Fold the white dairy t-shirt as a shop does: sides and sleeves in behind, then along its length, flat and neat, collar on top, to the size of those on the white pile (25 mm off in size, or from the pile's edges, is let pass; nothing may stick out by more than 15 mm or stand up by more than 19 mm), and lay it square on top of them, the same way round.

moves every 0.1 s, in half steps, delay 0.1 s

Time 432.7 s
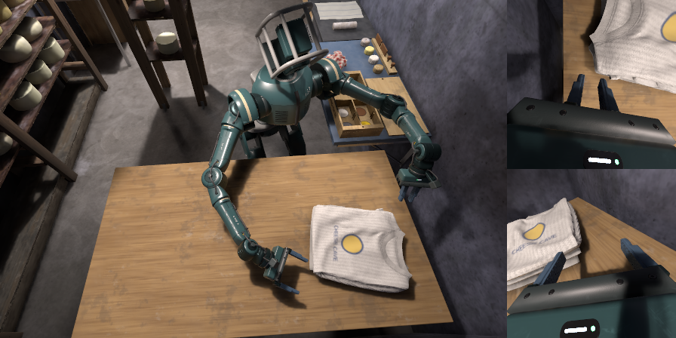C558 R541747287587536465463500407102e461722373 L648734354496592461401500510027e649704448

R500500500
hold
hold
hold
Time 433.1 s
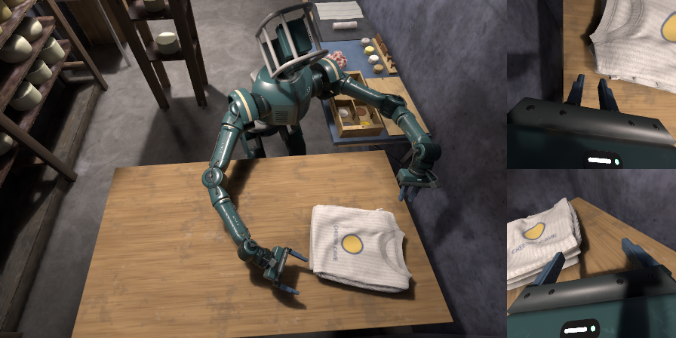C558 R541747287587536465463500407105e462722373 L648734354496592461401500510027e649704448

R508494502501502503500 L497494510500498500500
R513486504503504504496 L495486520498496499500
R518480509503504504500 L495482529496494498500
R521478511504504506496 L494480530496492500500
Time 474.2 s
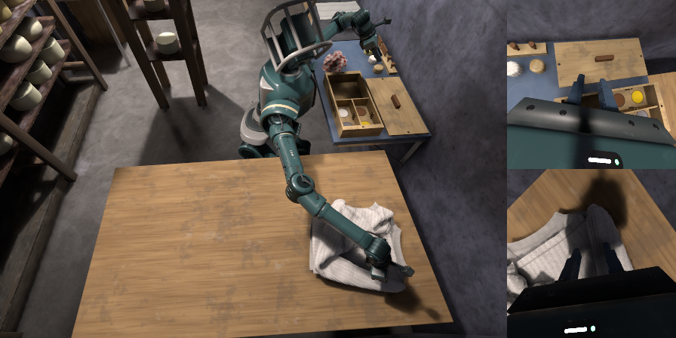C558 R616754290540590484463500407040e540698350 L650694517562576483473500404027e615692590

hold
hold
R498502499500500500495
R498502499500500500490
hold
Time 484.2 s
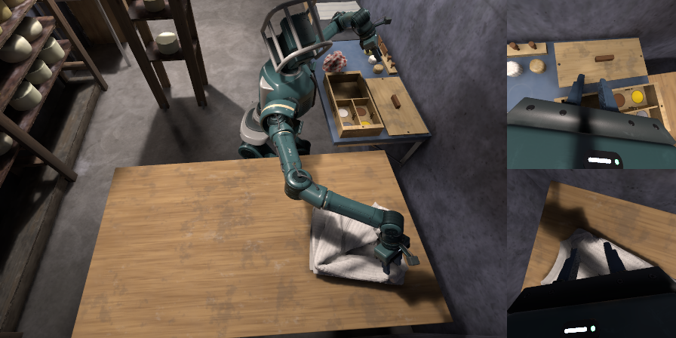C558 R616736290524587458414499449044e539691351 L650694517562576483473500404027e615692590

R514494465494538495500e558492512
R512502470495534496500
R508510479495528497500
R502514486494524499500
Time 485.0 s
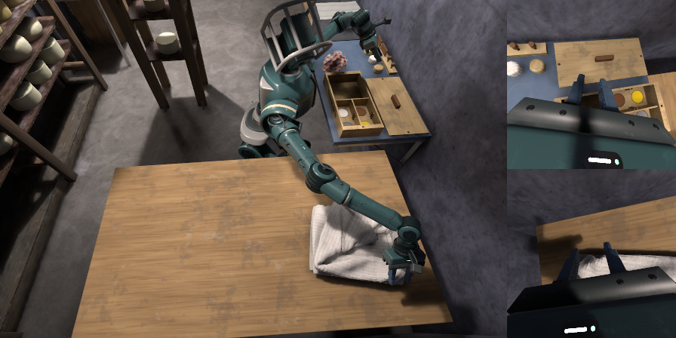C558 R620739280504582444400500493044e558691356 L650694517562576483473500404027e616692590

R501518498
R499518502500502500500
R499518502
R502514501
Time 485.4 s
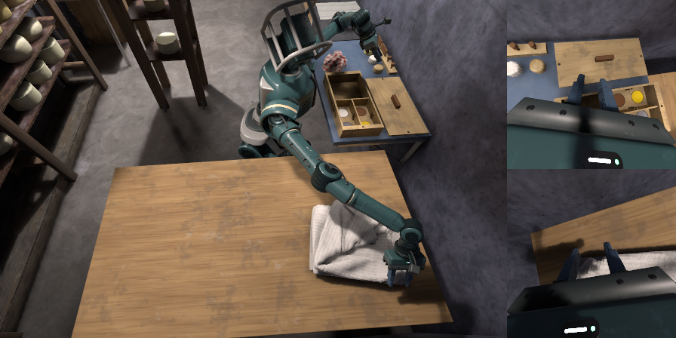C558 R620743279499581442400500501044e562693358 L650694517562576483473500404027e616692590

R500508500
hold
hold
hold
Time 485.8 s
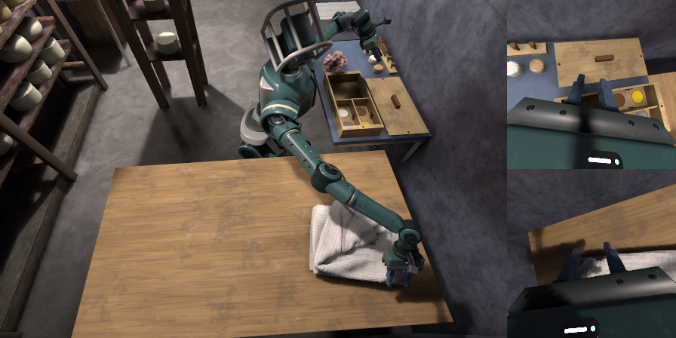C558 R620745279499581442400500501044e562694358 L650694517562576483473500404027e615692590

R500504504
R501508512
R500510513
R501508512
R501508512
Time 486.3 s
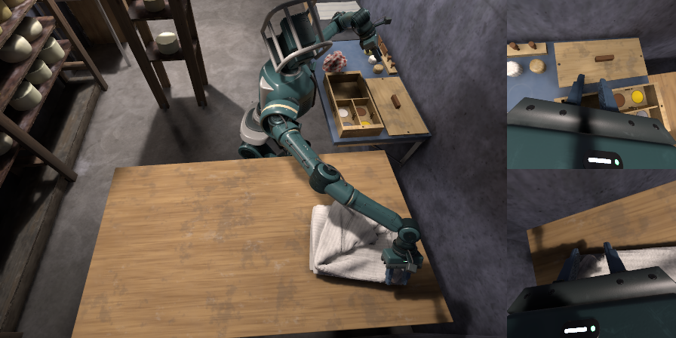C558 R620746281499581442400500501044e561694357 L650694517562576483473500404027e615692590

R501508512
R502510510
R502510510
R502510510
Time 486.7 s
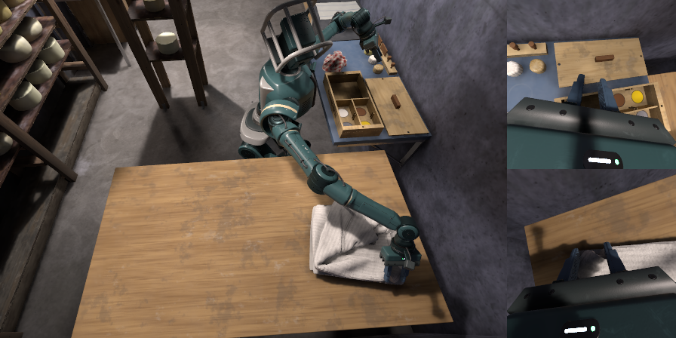C558 R620748283499581442400500501044e559694356 L650694517562576483473500404027e615692590

R500510509
R500510509
R501510507
R502510505
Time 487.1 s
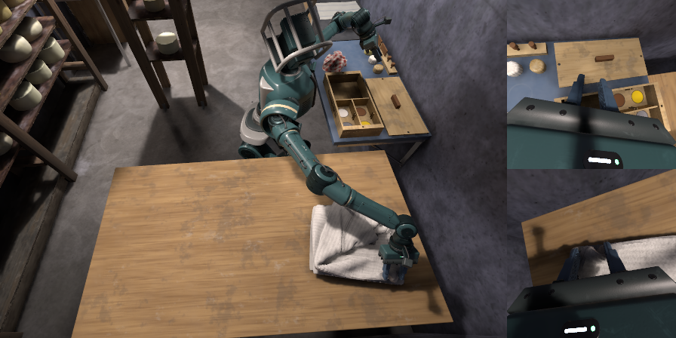C558 R621750285499581442400500501044e558694356 L650694517562576483473500404027e616692590

R500510504
R498510504
R499510502
R501510503
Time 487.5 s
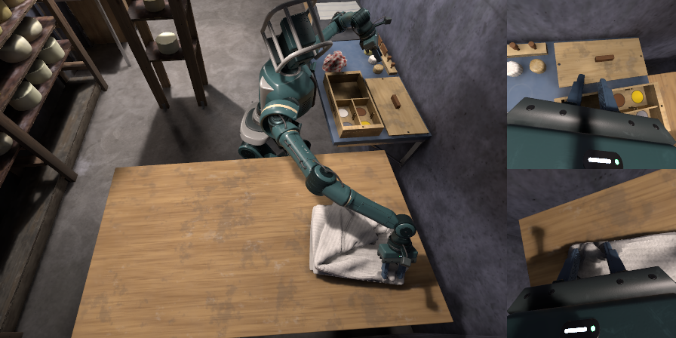C558 R621752286499581442400500501044e558694355 L650694517562576483473500404027e616692590

R501510503
hold
hold
hold
R501492498
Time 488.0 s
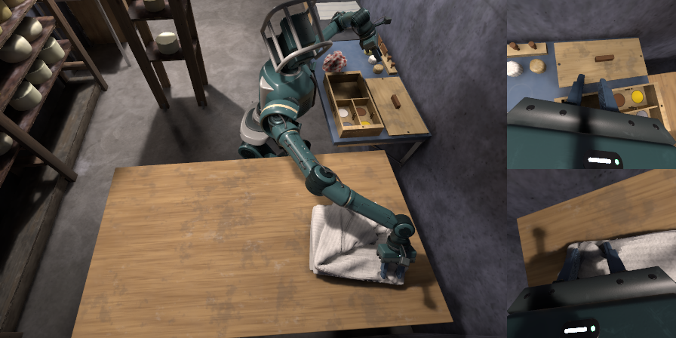C558 R621754286500581442400500501044e558695355 L650694517562576482473500404027e616692590

R500476496
R492458485
R481450475
R474474475
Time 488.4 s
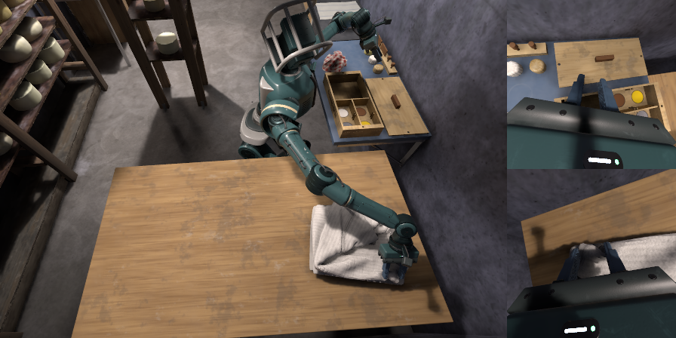C558 R620749285499581442400500501044e557693356 L650694517562576483473500404027e615692590

R477506483
R489524499
R498526514
R500520518
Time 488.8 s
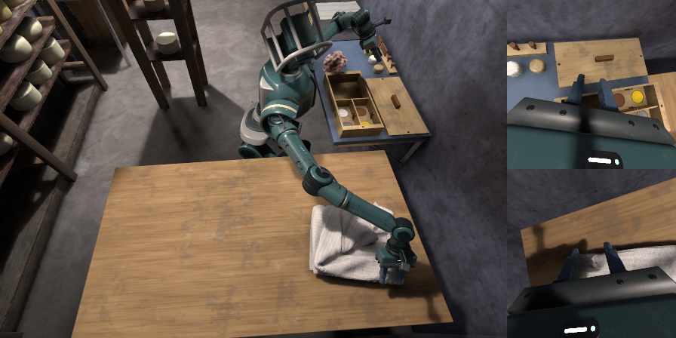C558 R616748282499582442400500501044e554693354 L650694517562576483473500404027e615692590

R501512512
R503510508
R501510507
R499512506
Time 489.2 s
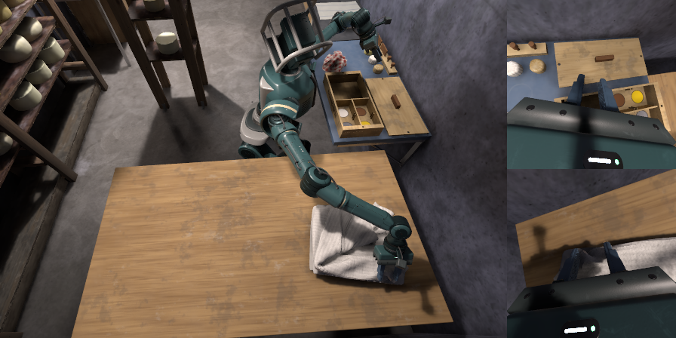C558 R616751285500581442400500501044e553694354 L650694517562576483473500404027e615692590

R500512504
R501512503
R501510503
hold
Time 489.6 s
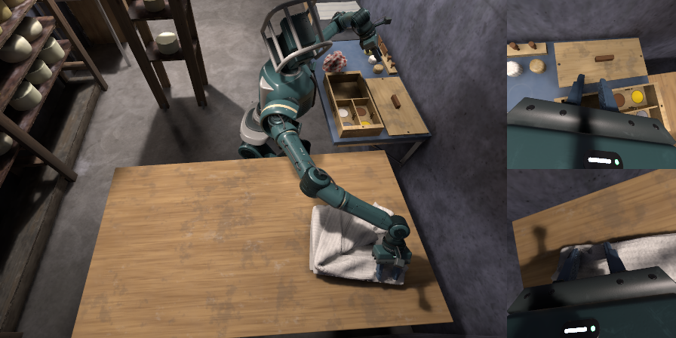C558 R616753286500581442400500501044e553695354 L650694517562576483473500404027e616692590

hold
hold
hold
R499492497
R495478496
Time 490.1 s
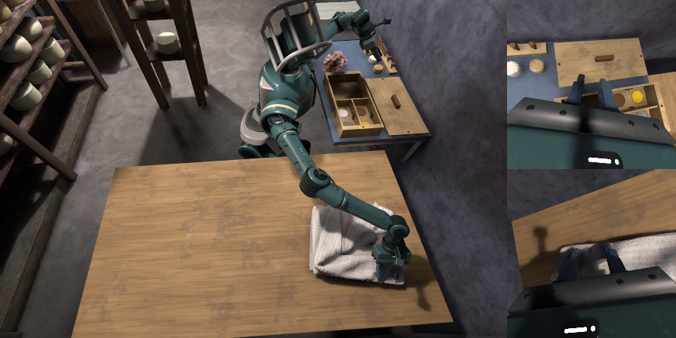C558 R616754286500581442400500501044e553695354 L650694517562576483473500404027e616692590

R480470491
R462466487
R453466487
R453470487
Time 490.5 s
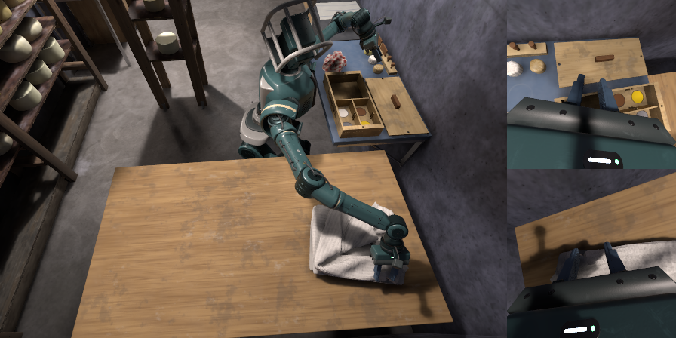C558 R611747284499582442400500501044e548693352 L650694517562576483473500404027e615692590

R454488489
R453510491
R453518491
R456518495
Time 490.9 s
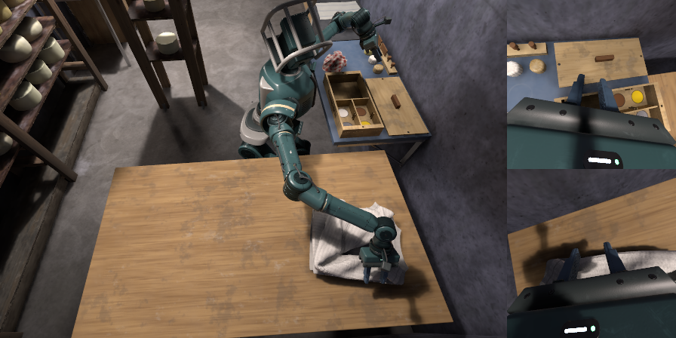C558 R600746282500582442400500501044e537693350 L650694517562576483473500404027e615692590

R473520510
R493522523
R503518521
R502512514
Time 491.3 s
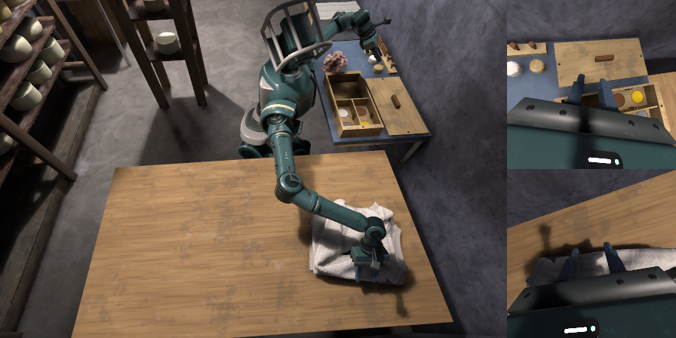C558 R596750284500582442400500501044e530696350 L650694517562576483473500404027e615692590

R501508512
R500508509
R501510507
R500510504
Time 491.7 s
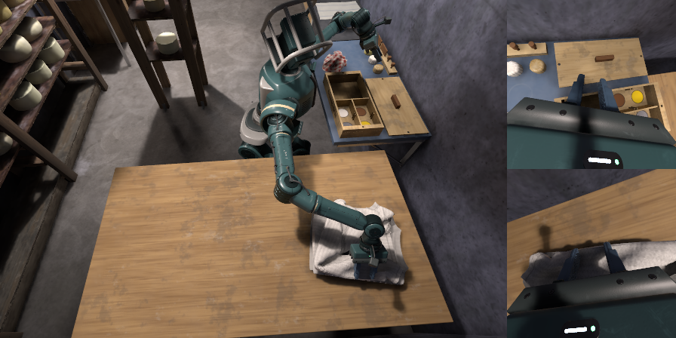C558 R596752287500582442400500501044e530696350 L650694517562576483473500404027e616692590

R501510503
R501510503
hold
hold
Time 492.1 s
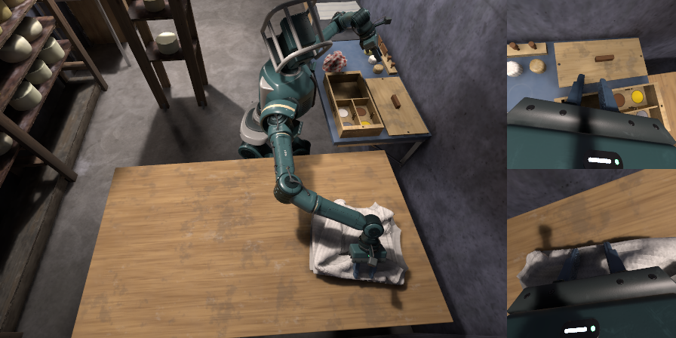C558 R596754287500581442400500501044e530697349 L650694517562576483473500404027e616692590

R500502500
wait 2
R499488497
R495476496
R478466494
R460464492
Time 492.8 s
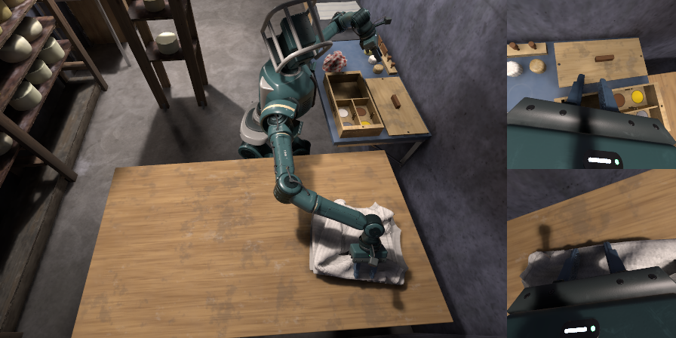C558 R596752287500582442400500501044e529697350 L650694517562576483473500404027e615692590

R450464489
R449468491
R452484495
R451502497499502502500
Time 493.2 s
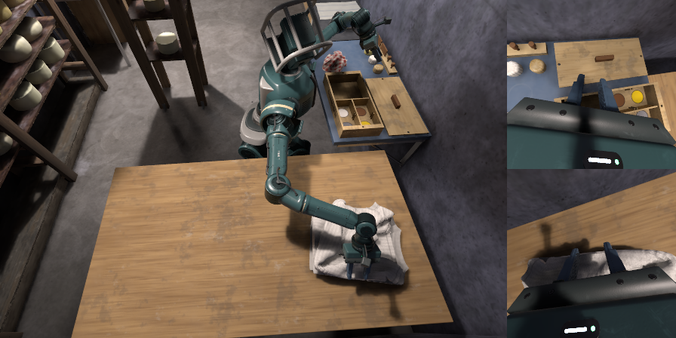C558 R586744285500582442400500501044e520699350 L650694517562576483473500404027e615692590

R450512498
R453514500
R472520509
R491526518
